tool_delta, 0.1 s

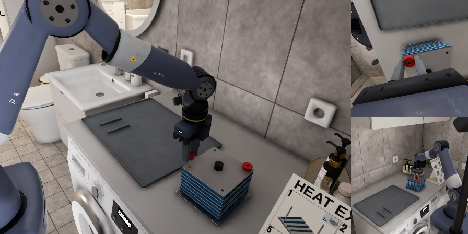R 68 474 587, -1 100 0, 66 0 75, 29. Base. Camera 618, 3 51 86, 100 -5 0

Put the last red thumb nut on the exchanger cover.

R489489502501500499471 B500500500
